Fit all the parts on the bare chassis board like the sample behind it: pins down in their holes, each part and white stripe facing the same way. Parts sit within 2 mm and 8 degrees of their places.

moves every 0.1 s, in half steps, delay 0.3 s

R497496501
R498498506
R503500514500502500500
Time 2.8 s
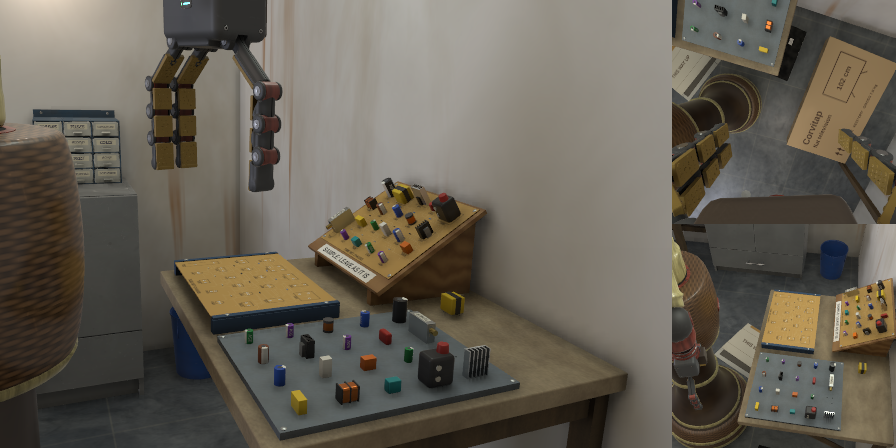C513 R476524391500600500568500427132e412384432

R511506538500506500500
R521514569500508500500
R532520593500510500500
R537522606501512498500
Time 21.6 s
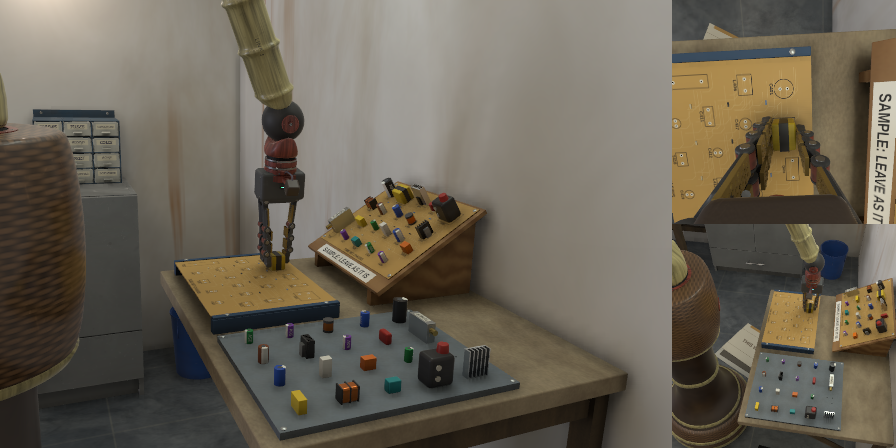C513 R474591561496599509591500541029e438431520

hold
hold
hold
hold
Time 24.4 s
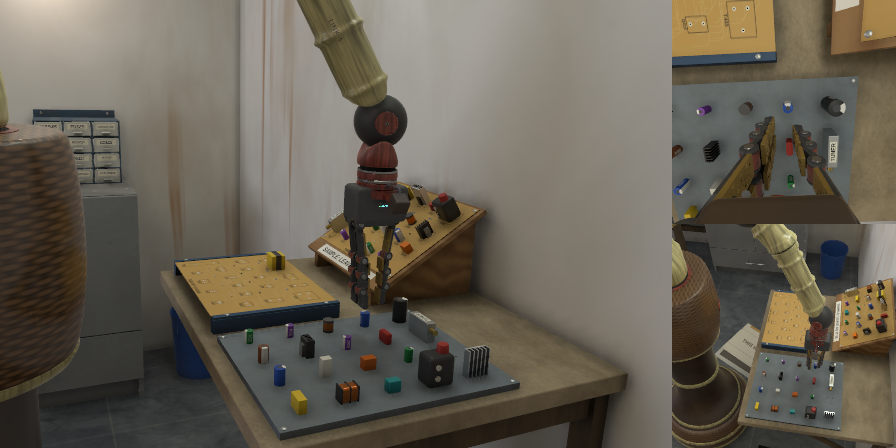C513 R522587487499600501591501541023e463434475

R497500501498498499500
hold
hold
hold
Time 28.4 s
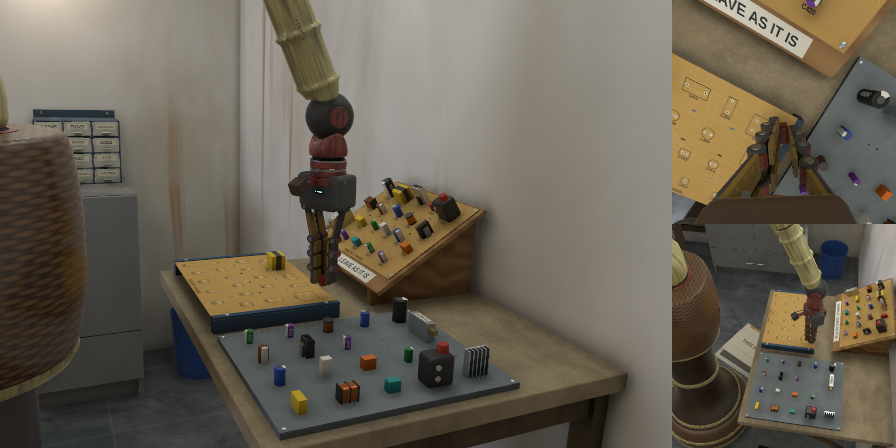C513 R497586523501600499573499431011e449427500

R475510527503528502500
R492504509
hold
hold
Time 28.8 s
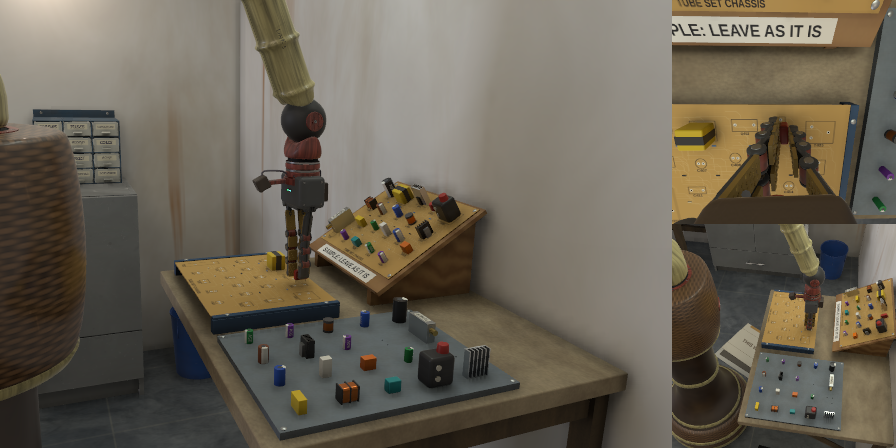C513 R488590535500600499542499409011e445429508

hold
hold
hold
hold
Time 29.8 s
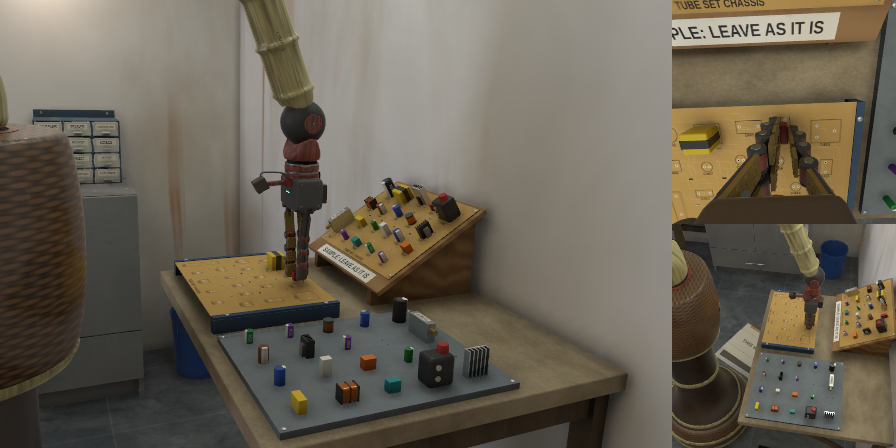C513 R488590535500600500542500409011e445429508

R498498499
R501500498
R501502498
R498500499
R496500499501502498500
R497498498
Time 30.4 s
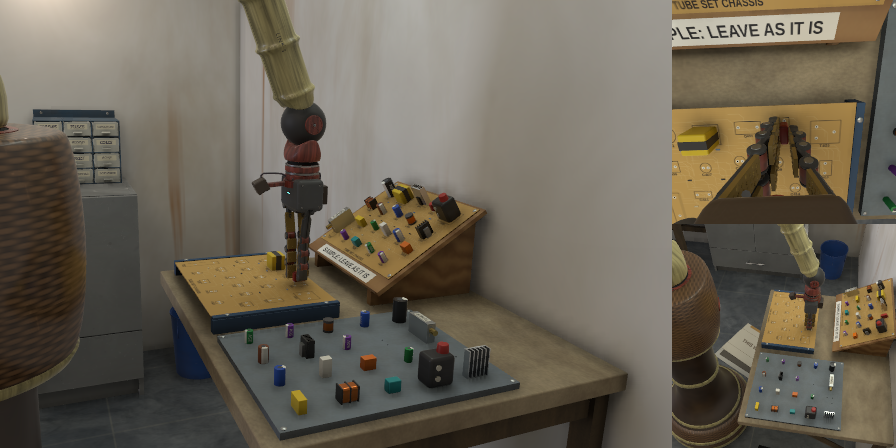C513 R488591535500600500542500409011e446430508

R498498496500500500500
R501498496
R502498497
R502498501
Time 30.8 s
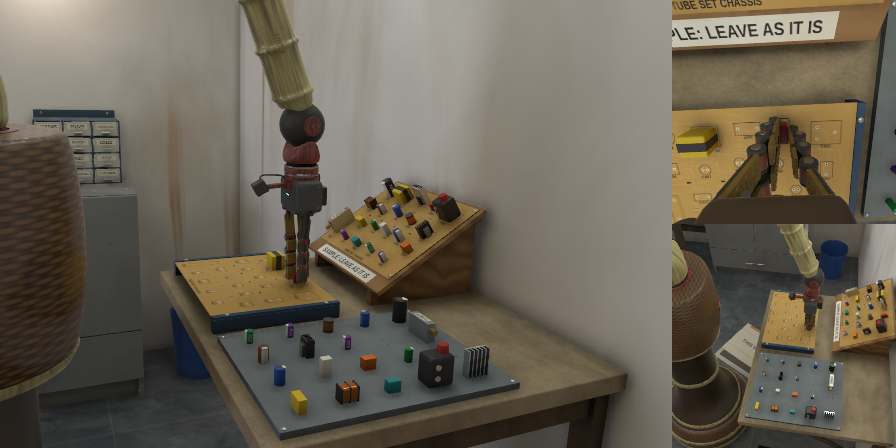C513 R488591535500600500541500409011e446430508

R499500502
R497504501
R497506498
hold
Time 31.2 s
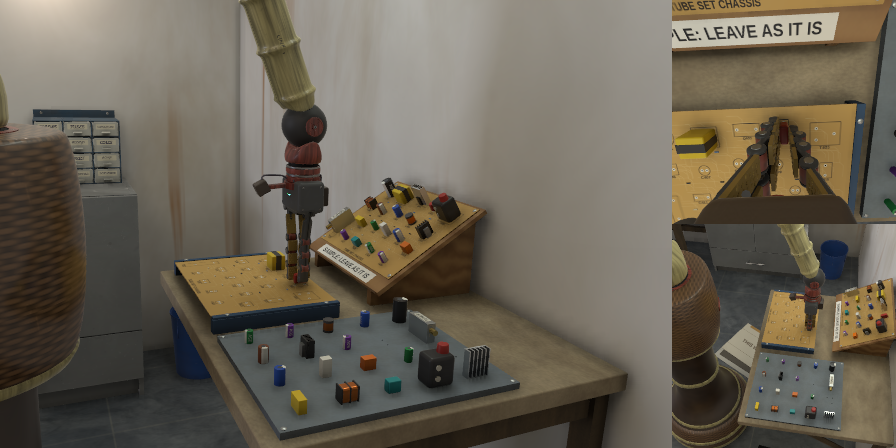C513 R488591535500600500541500409011e446431508

hold
R498498499500500500510
hold
hold
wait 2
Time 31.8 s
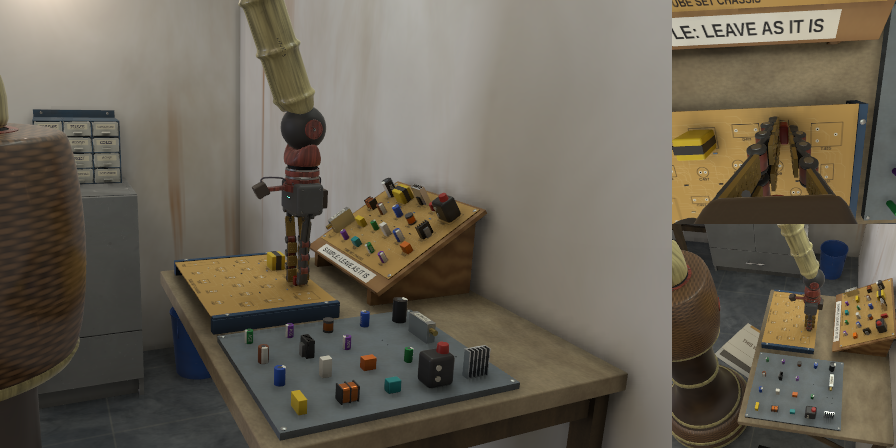C513 R488592535500600500541500409011e446431509

R498498499
R498494499
R498484499
R501470496
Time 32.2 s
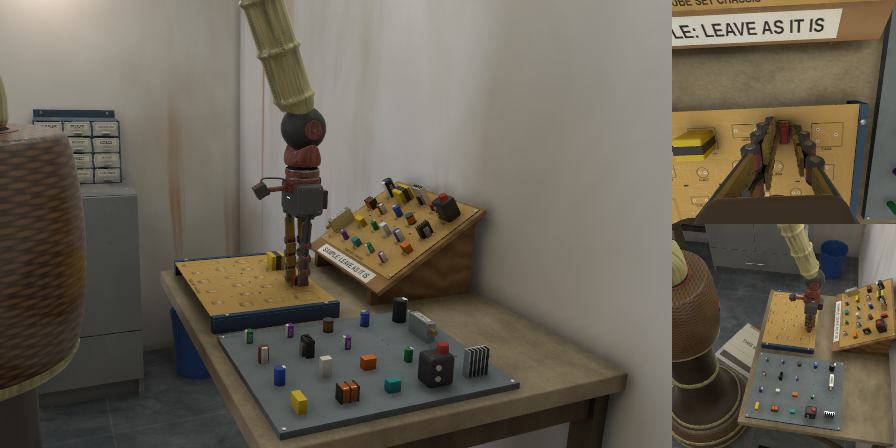C513 R488593536500600500541500409021e446432509

R502448489
R508434474500500500508
R518442444
R526464414
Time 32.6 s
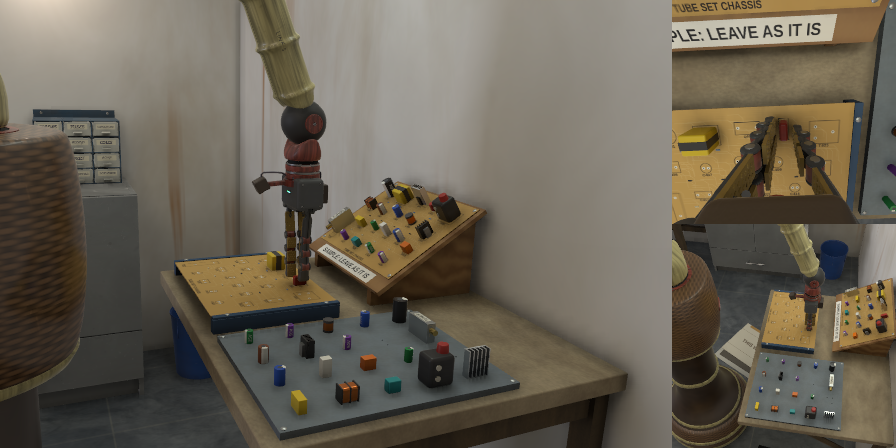C513 R489587535500600500542500409021e445427507

R535486393
R540502385
R539520384
R534534391
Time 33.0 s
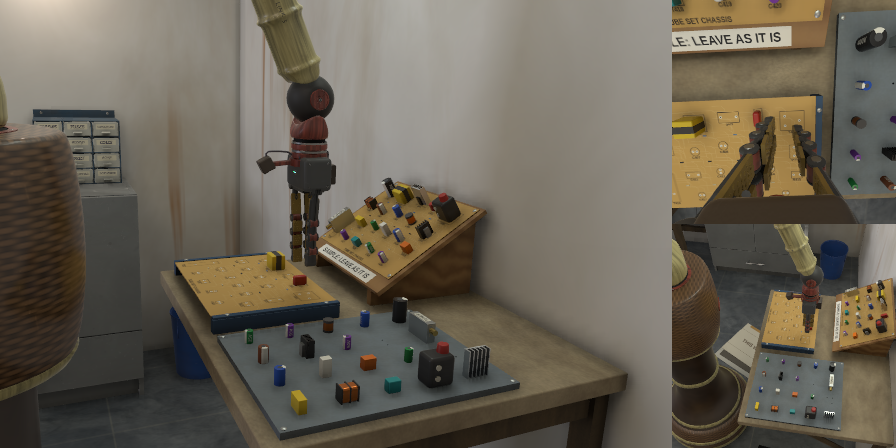C513 R494579518500600501542501409029e446420495

R526542414
R516542439
R509528468
R501514488
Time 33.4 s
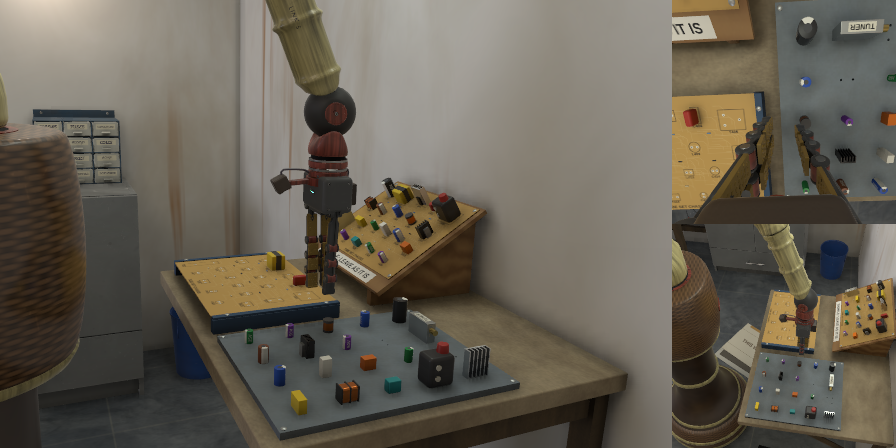C513 R502586496499600501542501409029e453425482

hold
R496500502498498499500
hold
hold
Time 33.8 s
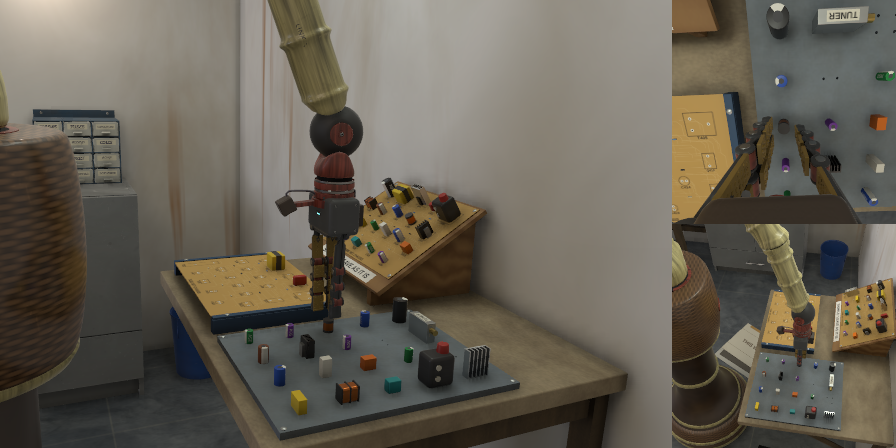C513 R503590491500600500541501409029e456428480

R498504499
R498514499
R498522499
R498522499500500500480
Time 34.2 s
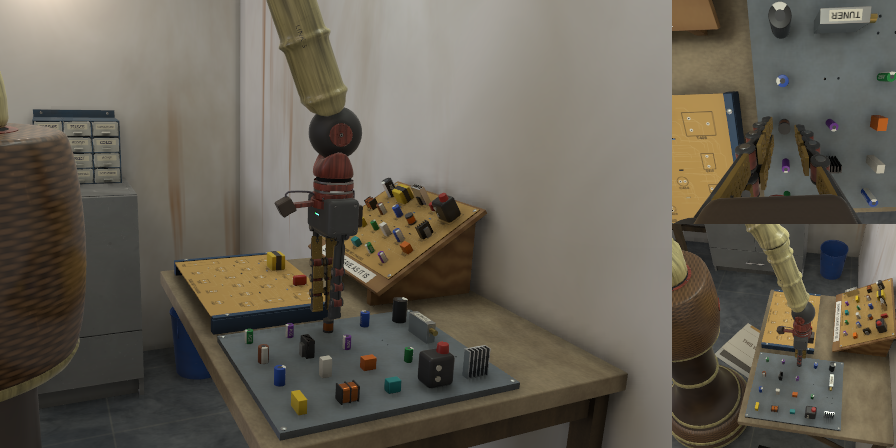C513 R503591492500600500542500409029e456429480

R496516499
R496508499
R497502501
hold
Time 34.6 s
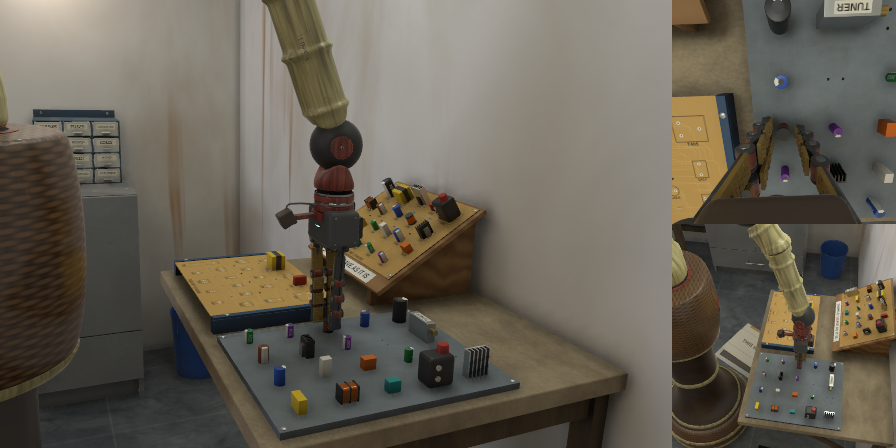C513 R503596491499600500542500409029e458433481

R498498499
R498498499
R497500501
R497500501
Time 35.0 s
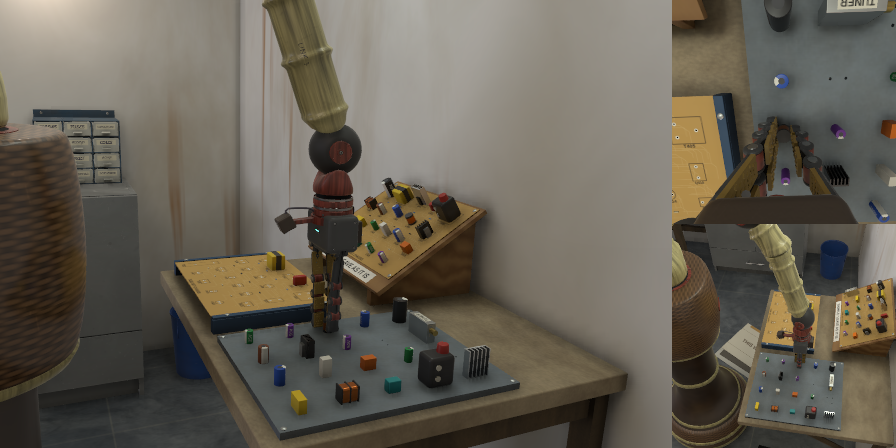C513 R503597491500600500542500409017e458434481

hold
hold
R497492501
R497482501
R497462501
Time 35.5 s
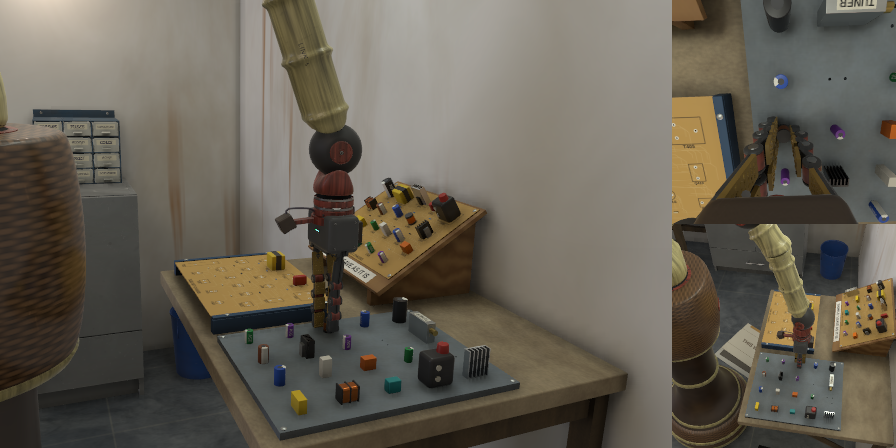C513 R503597491500600500542500409016e459434481

R497446501
R496452499
R498470499
R498486499
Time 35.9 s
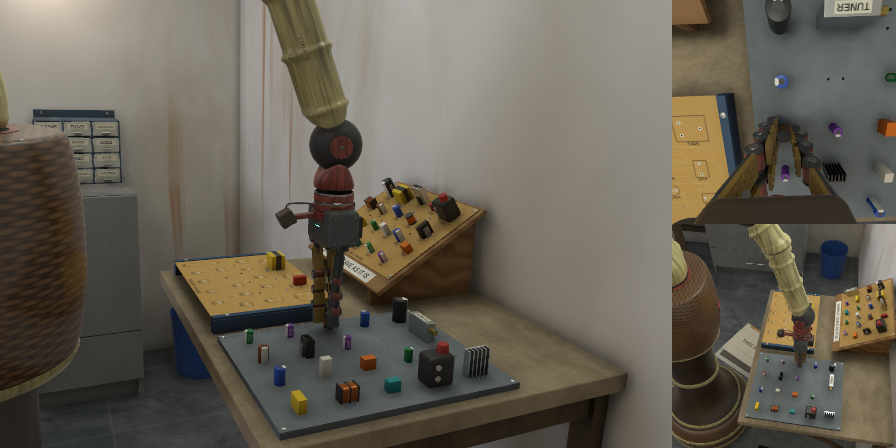C513 R503592492500600500542500409016e456429480

hold
hold
hold
hold
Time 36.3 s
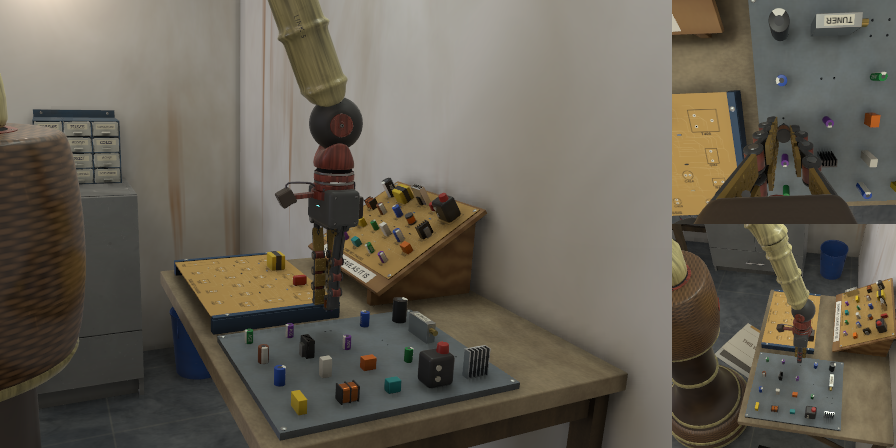C513 R503587491500600500542500409016e455426480

hold
hold
R496496502
hold
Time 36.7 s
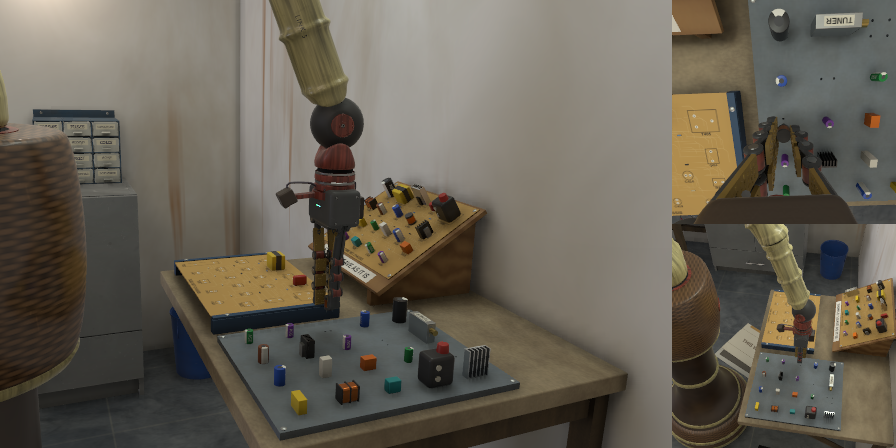C513 R503587491500600500542500409016e455426480

hold
hold
R492496504501494498500
R486494514501482498500
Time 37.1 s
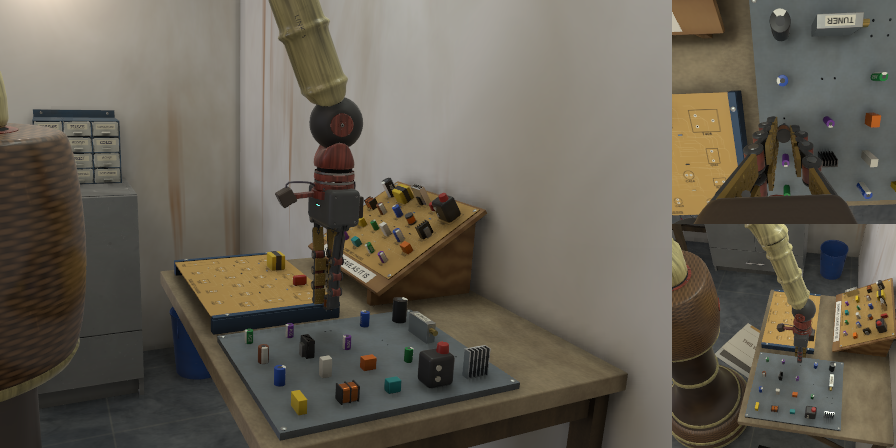C513 R503587492500600500542500409016e455426480

R470492538500460500500
R455490561500436500500
R442492577500420500500
R437496581500412500500
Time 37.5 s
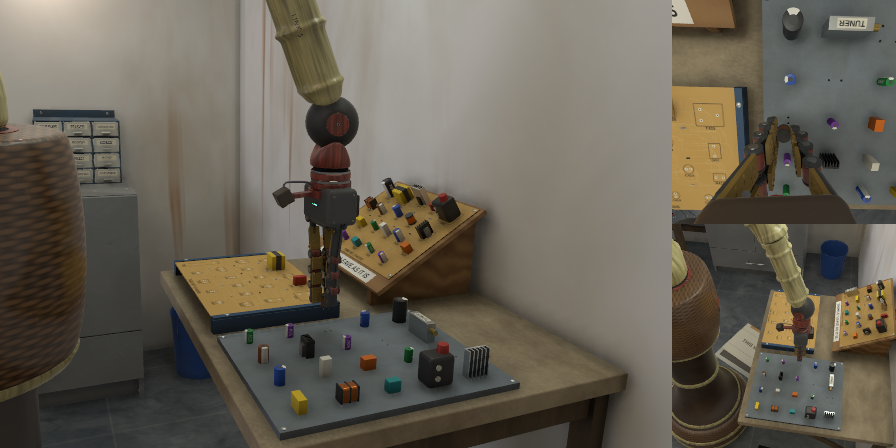C513 R500586495500600500556500417016e453425483

R436498582500408500500
R439498582500408500500
R439500582502410501500
R439506577502414501500
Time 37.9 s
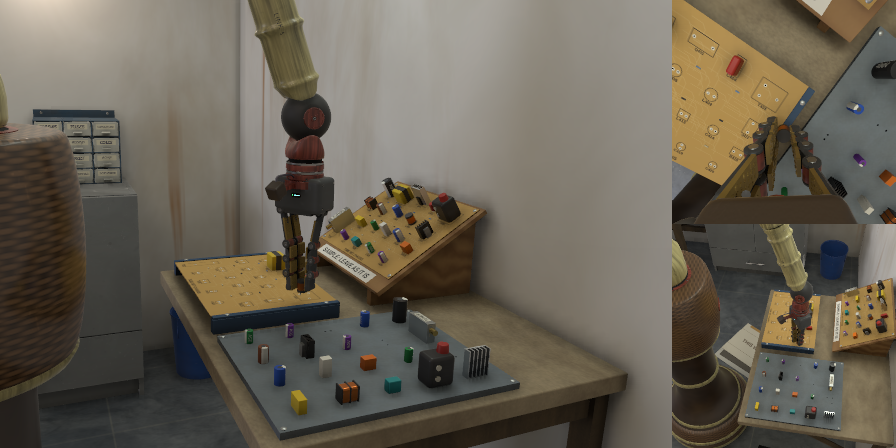C513 R488586513500600499594499467016e446422495

R451512563502428501500
R465516546502448501500
R482512524502472501500
R493504507502490501500
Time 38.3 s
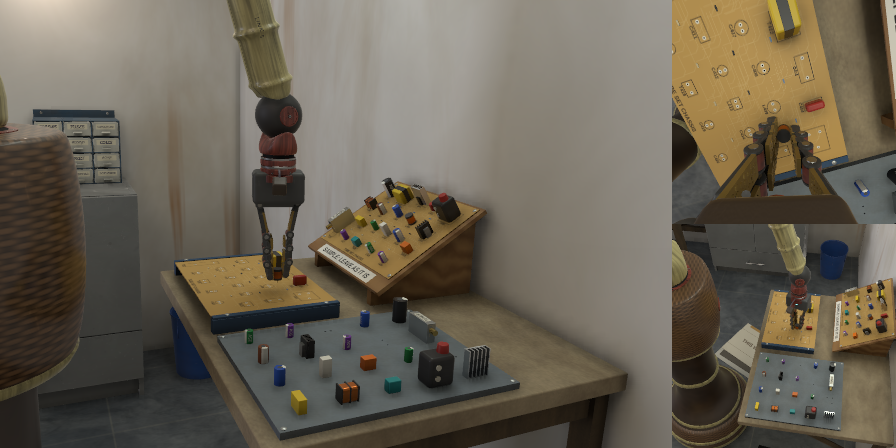C513 R476588529501600499596500528016e440423506

R498498499
hold
hold
hold
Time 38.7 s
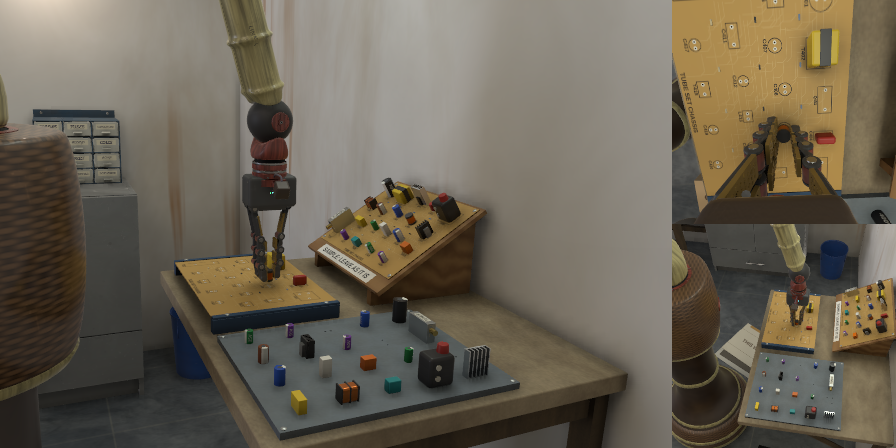C513 R473590533500600500591500541016e439425509

hold
hold
R502498497
hold
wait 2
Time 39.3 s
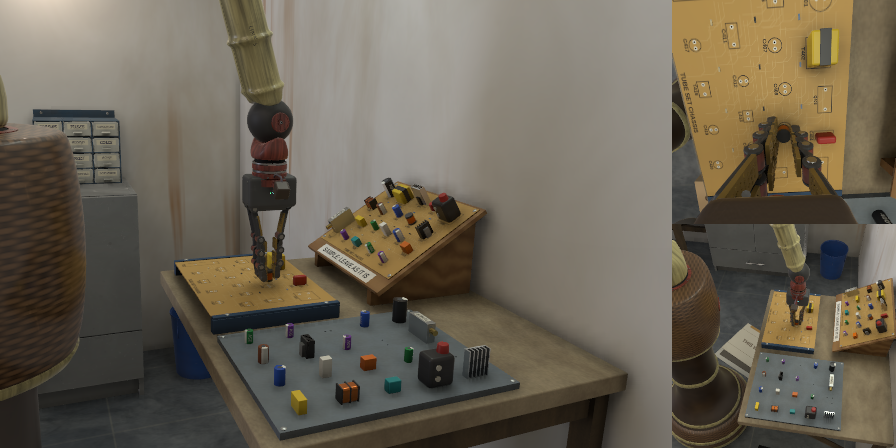C513 R473590533500600500592500540016e440425509

R498498499
R499502497500498500500
R498504499
hold
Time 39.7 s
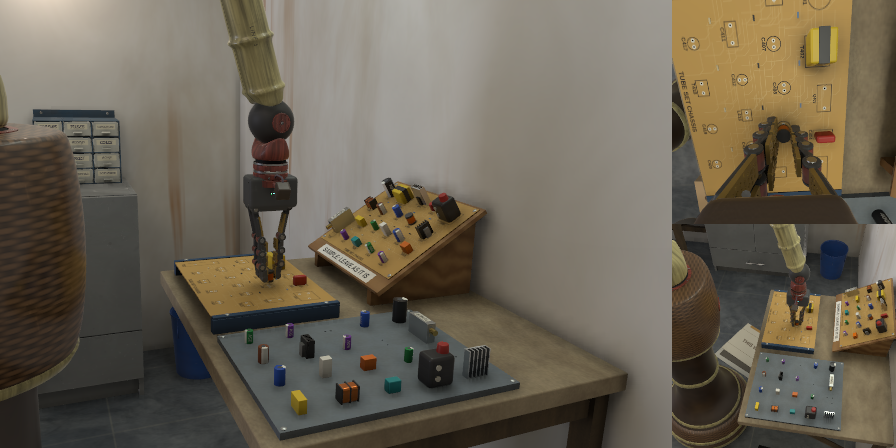C513 R474590533500600500592500540016e440425509

R498500499
R498498496
R499498494
hold
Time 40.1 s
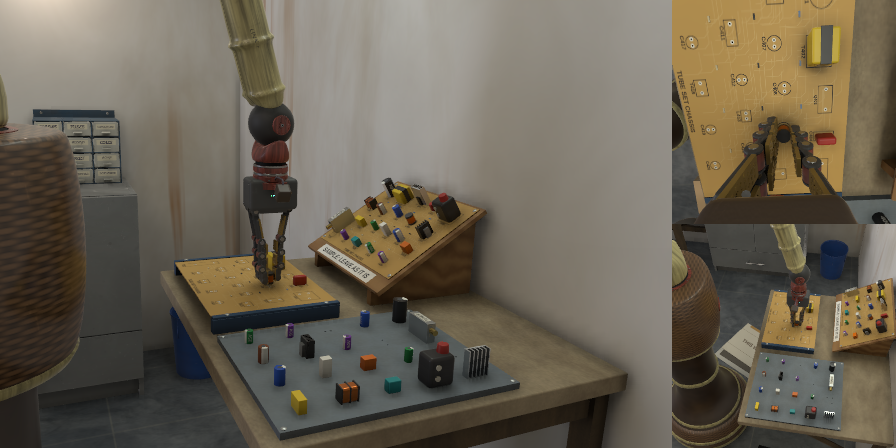C513 R474591533500600500591500541016e440426509

R501498498
R502498501
R502500501
R498504499
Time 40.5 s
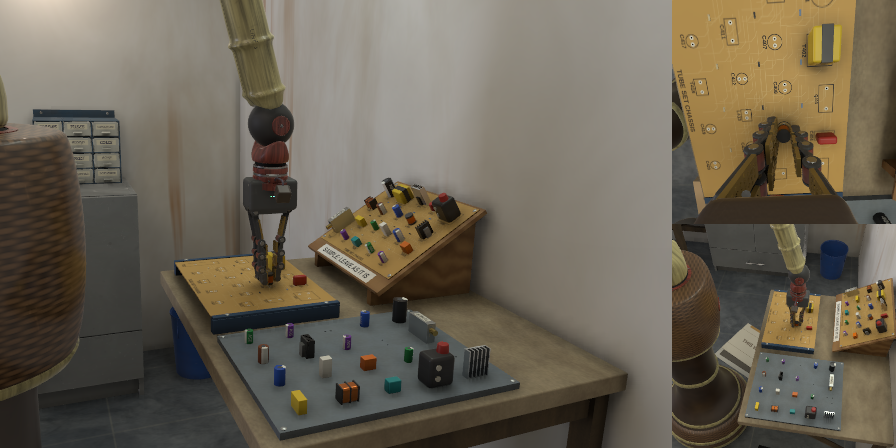C513 R474591532500600500591500541016e440426509

R498506499
hold
hold
R498498496500500500511
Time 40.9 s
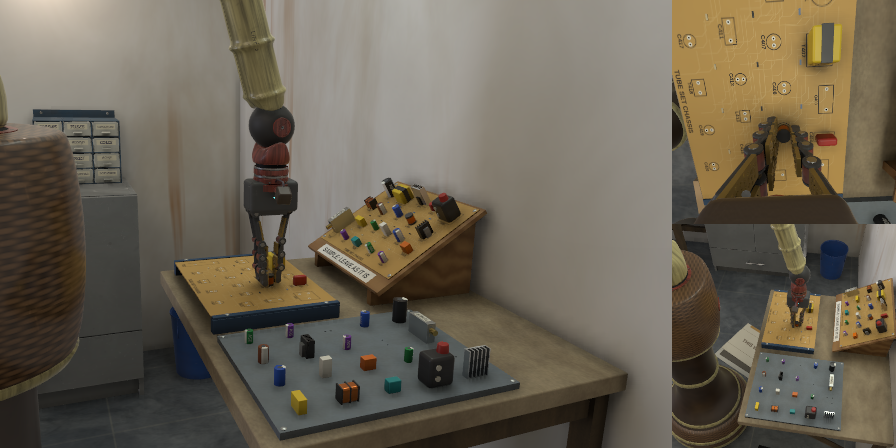C513 R474592533500600500591500541016e441427509

hold
hold
hold
R498498499
hold
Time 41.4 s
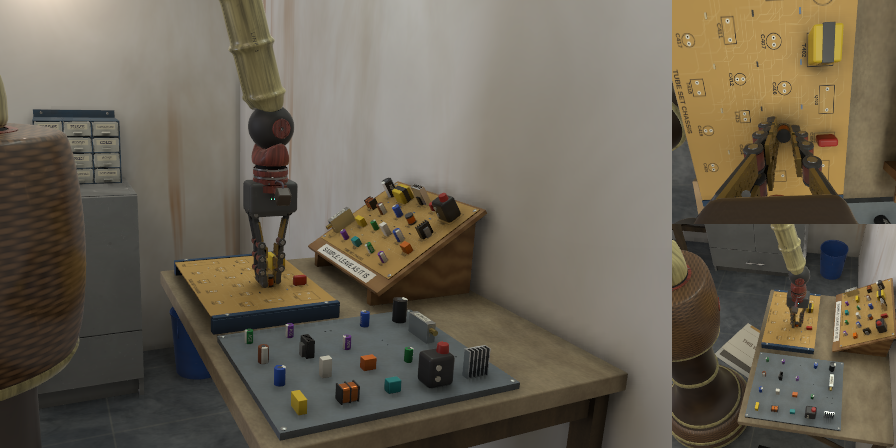C513 R474593532500600500591500541021e441427509

R500494500
R500486500
R501474496
R503452488500504500500
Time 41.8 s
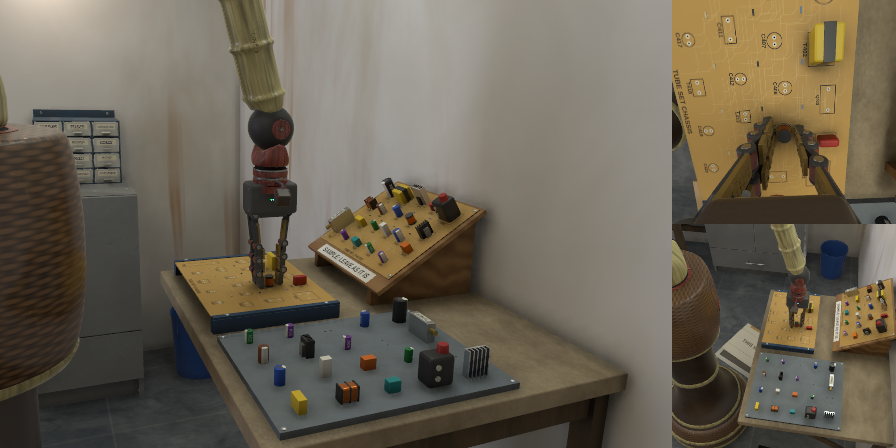C513 R474593532500600500591500541027e441427509

R514434476500512500500
R530424448500528500497
R545428417500540500500
R559436397500550500500
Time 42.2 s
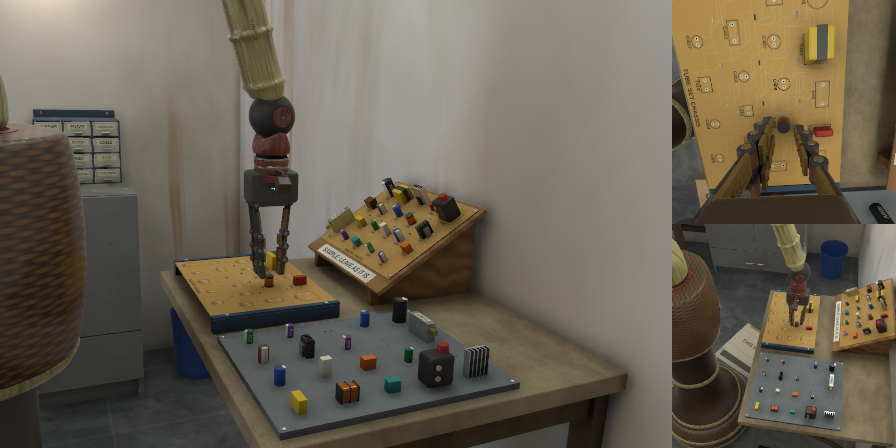C513 R475584530500600500593500537027e438420505

R564450389499554502500
R567472388499556502500
R564490389498556499500
R562498388498556499500
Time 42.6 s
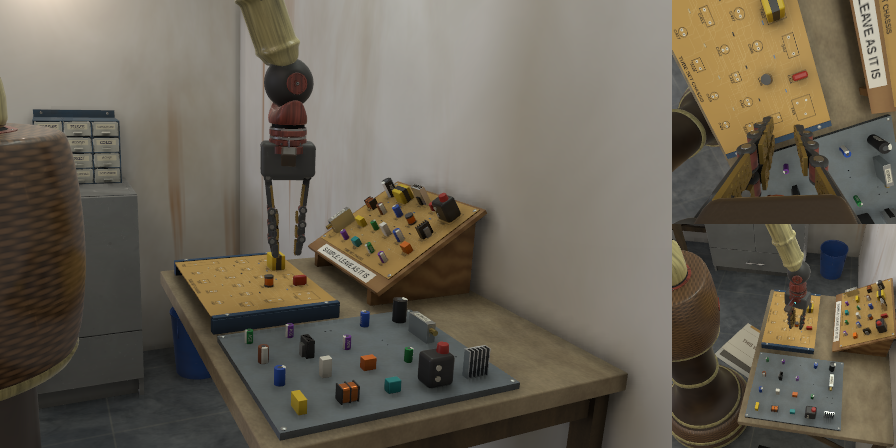C513 R487570510500600501600500504024e440410489

R562502388498556499500
R562510388497556501500
R560522388496556499500
R561538389497556498500
